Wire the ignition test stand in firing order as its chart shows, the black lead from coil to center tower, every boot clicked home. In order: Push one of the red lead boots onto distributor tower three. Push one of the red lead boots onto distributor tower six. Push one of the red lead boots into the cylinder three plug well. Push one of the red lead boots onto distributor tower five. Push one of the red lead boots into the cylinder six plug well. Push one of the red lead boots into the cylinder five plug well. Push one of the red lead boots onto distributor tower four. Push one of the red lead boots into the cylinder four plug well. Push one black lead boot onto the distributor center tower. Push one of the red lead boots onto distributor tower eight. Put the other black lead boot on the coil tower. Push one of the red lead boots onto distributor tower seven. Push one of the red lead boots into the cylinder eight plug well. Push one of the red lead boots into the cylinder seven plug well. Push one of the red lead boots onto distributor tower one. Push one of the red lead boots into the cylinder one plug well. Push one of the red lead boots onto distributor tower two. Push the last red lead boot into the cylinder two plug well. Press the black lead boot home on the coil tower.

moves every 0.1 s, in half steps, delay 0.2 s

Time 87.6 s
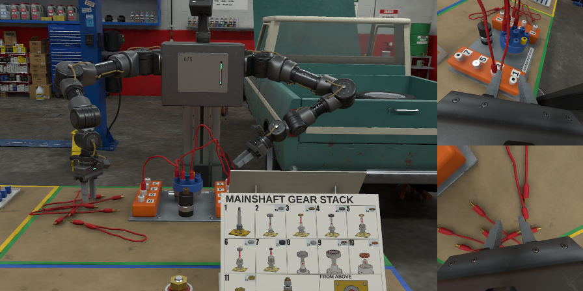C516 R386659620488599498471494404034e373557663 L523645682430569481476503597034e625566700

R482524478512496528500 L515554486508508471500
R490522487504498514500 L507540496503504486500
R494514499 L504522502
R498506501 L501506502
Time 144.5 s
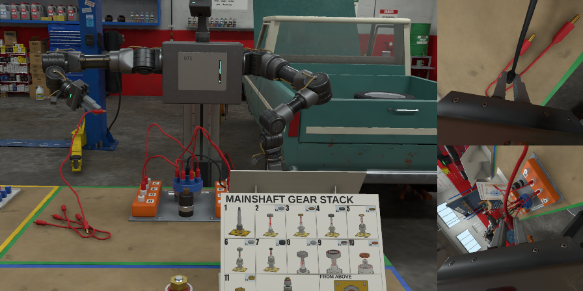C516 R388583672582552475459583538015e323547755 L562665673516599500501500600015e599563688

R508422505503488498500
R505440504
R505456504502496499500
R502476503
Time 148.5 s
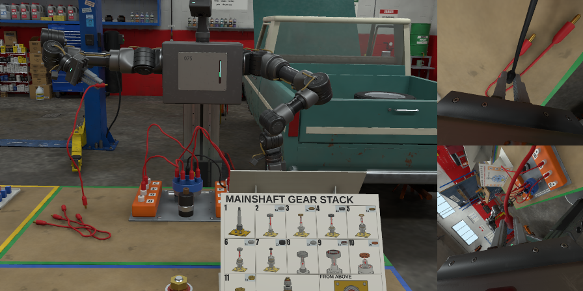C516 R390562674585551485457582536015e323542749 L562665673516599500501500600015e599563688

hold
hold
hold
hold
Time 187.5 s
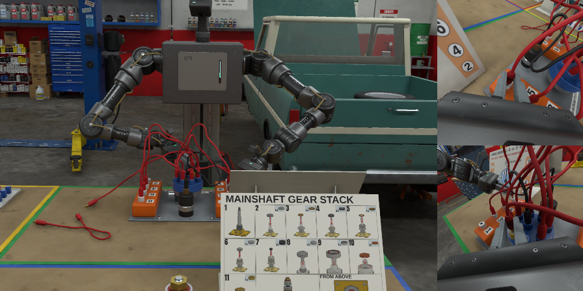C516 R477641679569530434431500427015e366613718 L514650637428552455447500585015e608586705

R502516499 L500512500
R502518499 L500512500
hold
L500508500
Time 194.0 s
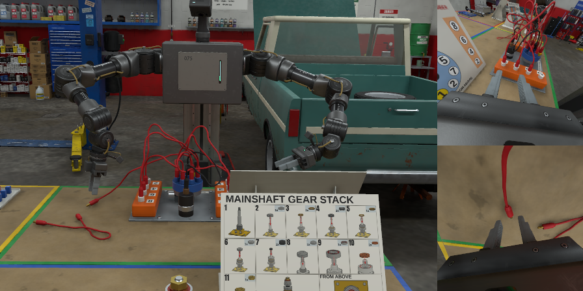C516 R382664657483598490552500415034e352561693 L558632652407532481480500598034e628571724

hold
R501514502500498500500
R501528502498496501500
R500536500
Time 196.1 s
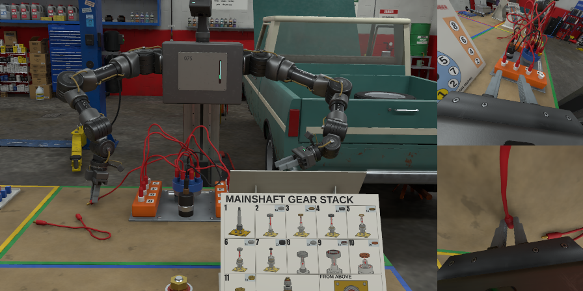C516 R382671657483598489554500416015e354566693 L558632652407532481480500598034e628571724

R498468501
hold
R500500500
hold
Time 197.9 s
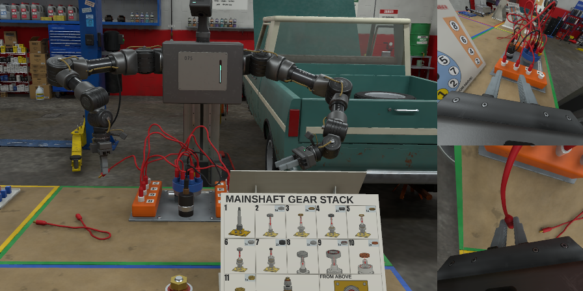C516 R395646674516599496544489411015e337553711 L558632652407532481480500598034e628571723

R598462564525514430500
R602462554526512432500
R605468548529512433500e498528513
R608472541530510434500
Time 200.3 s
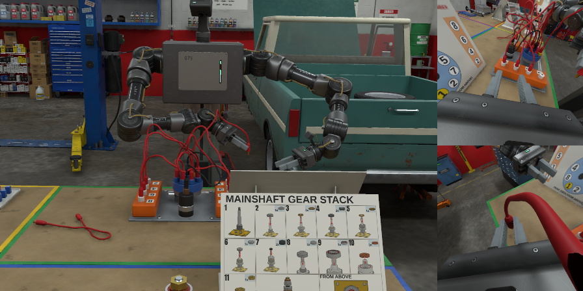C516 R535628697583548472467502406015e417605686 L558632652407532481480500598034e628571723

R431538468499522503500
R414536468498522504500
R421534471498518501500
R438530473498514501500
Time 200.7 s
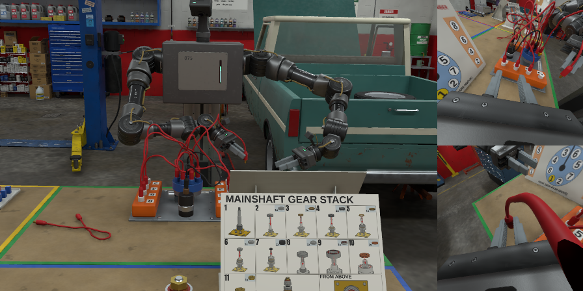C516 R526636690576551459452501412015e407610692 L558632652407532481480500598034e628571723

R456526475
R471522480
R485512488500502500500
hold
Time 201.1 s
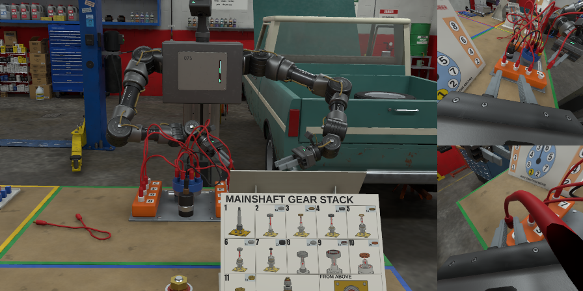C516 R513642684572551453445500416015e398612695 L558632652407532481480500598034e628571723

hold
hold
hold
hold
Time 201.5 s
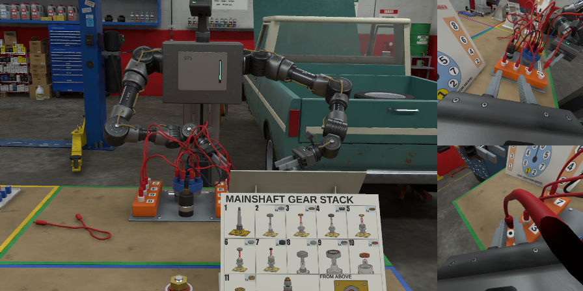C516 R512643684572551452445500417015e398612696 L558632652407532481480500598034e628571723

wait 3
R499500498
hold
hold
R498500501
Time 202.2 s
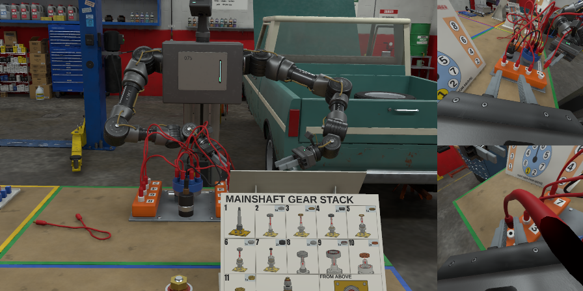C516 R512643683572551452445500417015e397612696 L558632652407532481480500598034e628571723

hold
R499502503
R504514510
R506524517
R505524516
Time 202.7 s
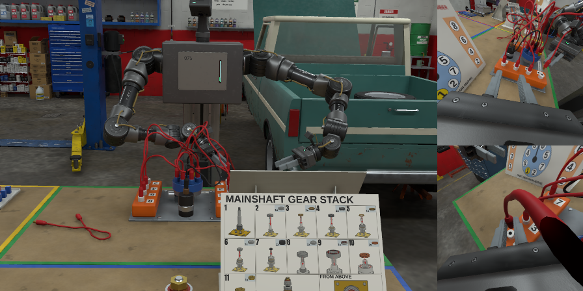C516 R512643684572551452445500417015e398613696 L558632652407532481480500598034e628571723

R503518508
R500514500
R498512501503498501500
R498512501
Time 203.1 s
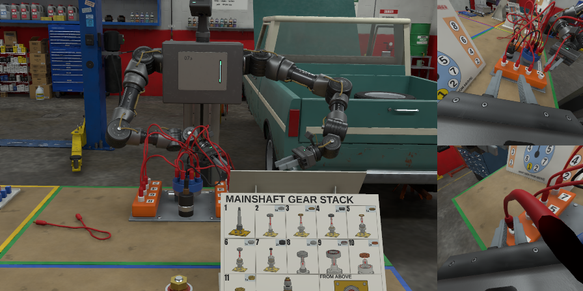C516 R513648686572551452445500417015e399615699 L558632652407532481480500598034e628571723

R500512500500500500500
R500514500
R500514500
hold
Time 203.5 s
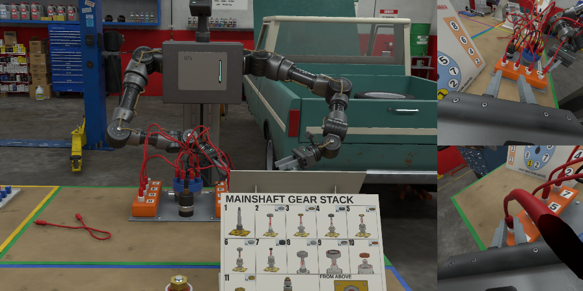C516 R513650686572551453445500416015e399616700 L558632652407532481480500598034e628571723

hold
R498504501
hold
hold
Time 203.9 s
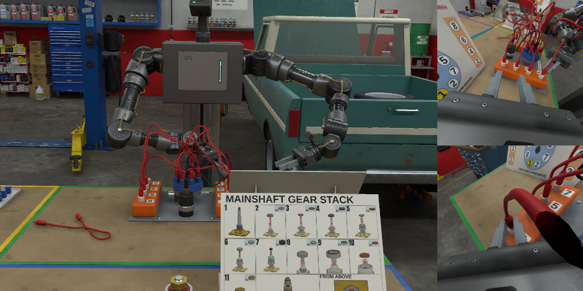C516 R513652686572551453445500416015e399616700 L558632652407532481480500598034e628571723

R498508501501500502500
R501514502502500503500
R501520502
R501524502503500505500
hold
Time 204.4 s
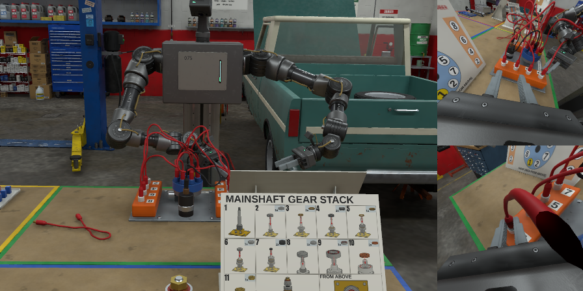C516 R513653686572551452445500417015e399616701 L558632652407532481480500598034e628571723

hold
hold
R499504503501498502500
R499496503500498500500e499494491
hold
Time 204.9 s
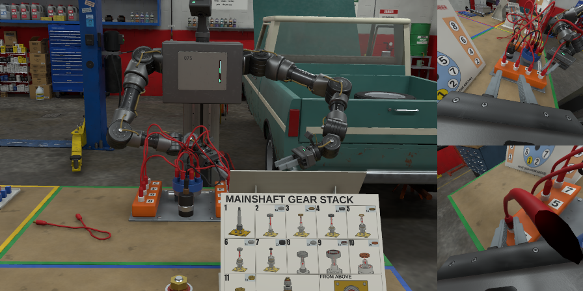C516 R514654686571552452444500417015e399617701 L558632652407532481480500598034e628571723

R499494503
hold
hold
R499502503
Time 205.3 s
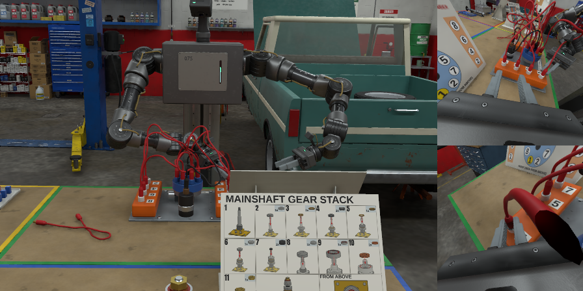C516 R514654686571552453445500416015e399616699 L558632652407532481480500598034e628571724

R499508503
R499506503
R499502503501500502510
R499500503501500502507
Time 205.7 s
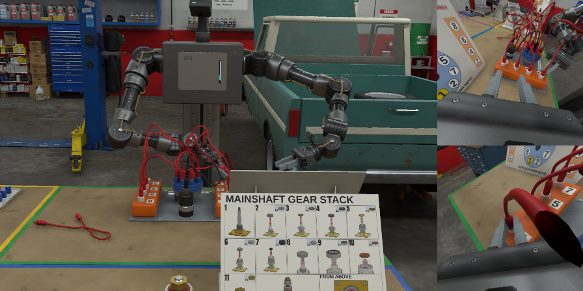C516 R513654686572551452445500417015e399616700 L558632652407532481480500598034e628571723

hold
R498500501
R497498502
R492490514
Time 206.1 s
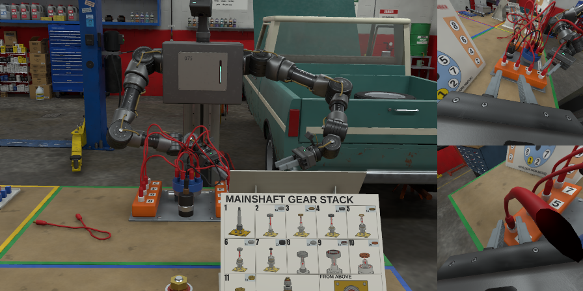C516 R514654686571551453445500417022e399616700 L558632652407532481480500598034e628571724

R490482532
R494484555500498500500
R499486578499494498511
R485488578499488498500
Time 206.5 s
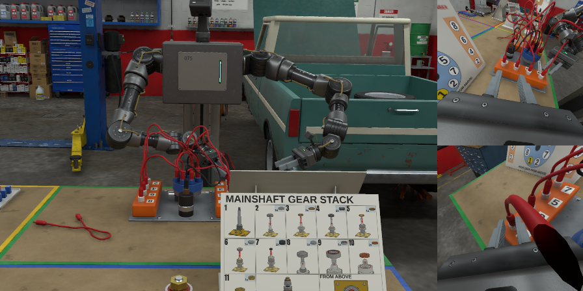C516 R512652690571552453445500417022e399619703 L558632652407532481480500598034e628571723

R462488568499482498500
R429490556500480500500
R400490551500480500500e390462512
R379488540499486498500e373446515
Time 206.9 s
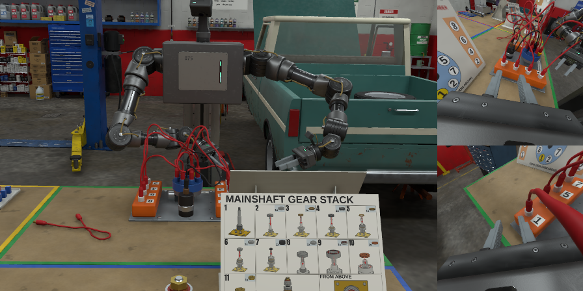C516 R507649706576551460454500411034e390620709 L558632652407532481480500598034e628571724

R374486529501490497500e368430519
R374486517500484500500
R374484505501474502500e359366505
R374484494501466502500e369344509
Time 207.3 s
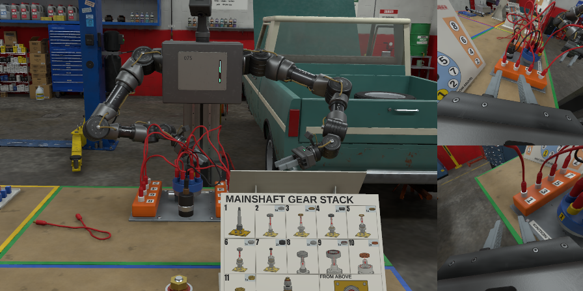C516 R481646714580551468463500407034e362605712 L557632652407532481480500598034e628571723

R371486486503462501500e387344526
R372488476502462499500e410364544
R372490464502464499500
R378492451502474499500
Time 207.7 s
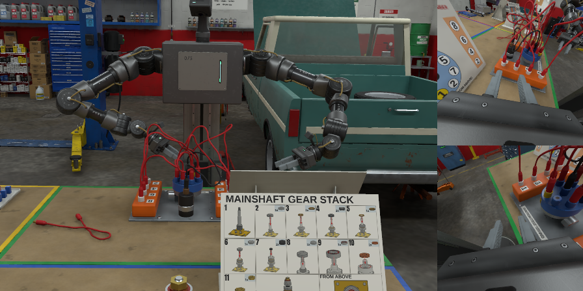C516 R455643712585551488486499401034e338574718 L558632652407532481480500598034e628571723

R384496438504486502500
R392498426508496509500
R398496415515504517500
R404496407524512527500
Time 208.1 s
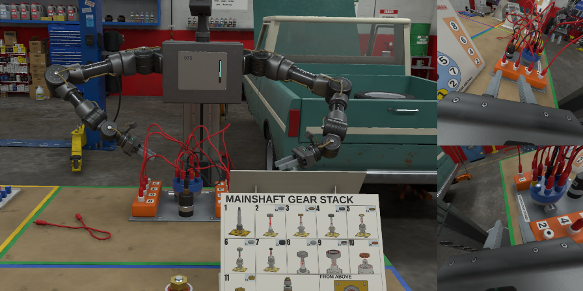C516 R429641702585552502502501400034e330560727 L558632652407532481480500598034e628571723

R413496401528520537500
R417494394530524545500e519466443
R422496390531526546500e532466426
R425498384529530546500e542470415
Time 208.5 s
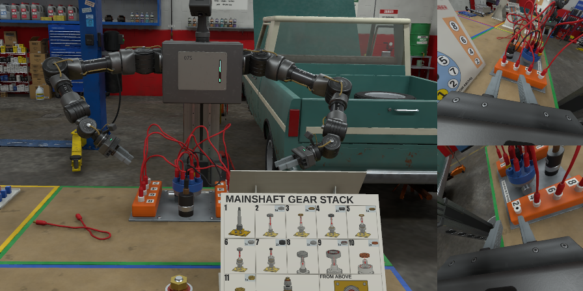C516 R409640683573568504490517402034e331553721 L558632652407532481480500598034e628571723

R430502383527532547500e556470404
R434508383522532547500
R439512383520534547500
R442522383516536549500
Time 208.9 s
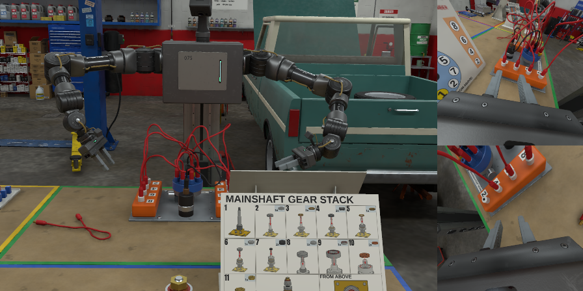C516 R394641659549587508462529412034e342548703 L558632652407532481480500598034e628571723

R446534387515536550500
R454552399510538550500
R464564416506536548500
R476568442502532541500
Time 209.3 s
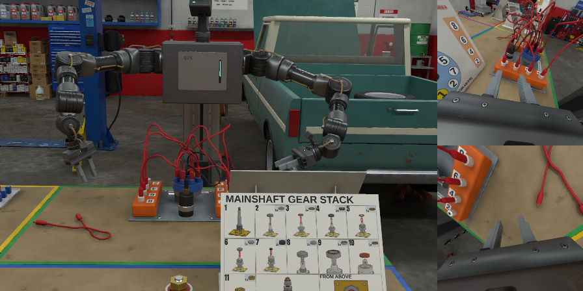C516 R382647636520597510433521429034e365550681 L558632652407532481480500598034e628571723

R486564462498526534500
R492556479498516523500
R498542489497506511500
R501524494
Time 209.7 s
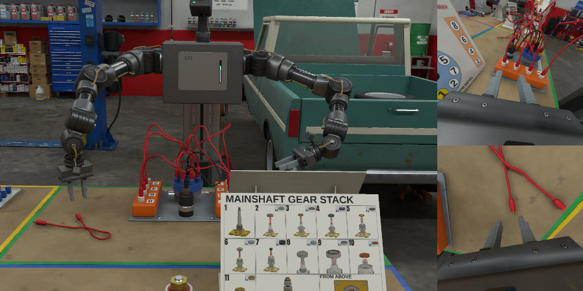C516 R377661625496599511416503446034e386563672 L558632652407532481480500598034e628571723

hold
hold
hold
hold
